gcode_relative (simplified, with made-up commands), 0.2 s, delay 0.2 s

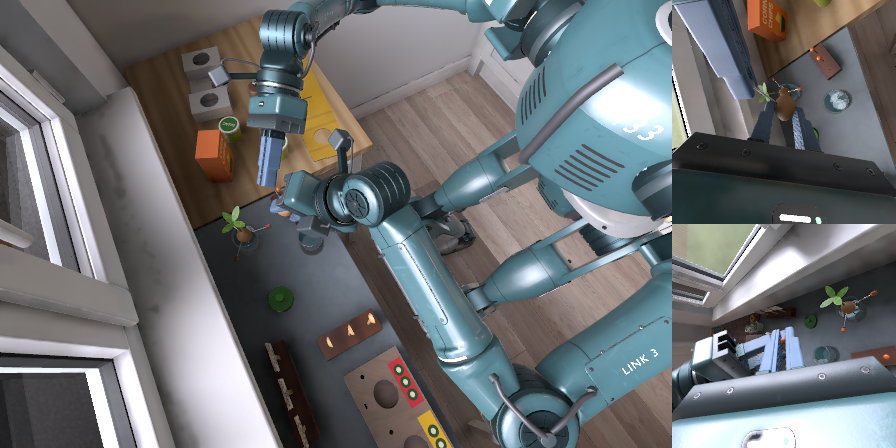R 534 -115 236, 45 71 -54, 34 -70 -63, 7. L 521 -71 196, 49 -44 -75, -65 38 -65, 27. Base. Camera 520 186 717, -11 -37 -92, -94 35 -2

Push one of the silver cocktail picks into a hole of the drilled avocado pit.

T1 G91 G1 X1.2 Y-1.1 Z2.1 A0.0 B0.0 C0.0 S0.0
T2 G91 G1 X0.0 Y0.0 Z0.0 A0.0 B0.0 C0.0 S0.0
